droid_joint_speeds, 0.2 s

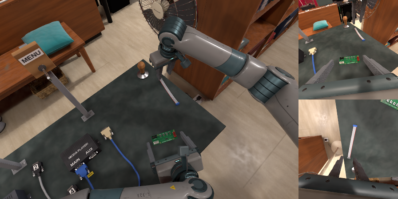R joints 60 41 -44 83 55 -102 40, 728 -389 73, 20 -5 -98, 23 97 0, 40. L joints 85 -5 -111 118 29 -88 109, 511 -189 51, 68 -30 -67, -41 -91 0, 119. Torso joints 675. Camera 381 -60 678, 42 -28 -86, -66 -75 -8

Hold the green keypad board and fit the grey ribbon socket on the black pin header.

[-0.10, -0.05, -0.04, -0.03, -0.13, 0.12, 0.07, 0.69, -0.06, -0.03, -0.06, -0.05, -0.10, 0.00, -0.01, 0.07, 0.000]
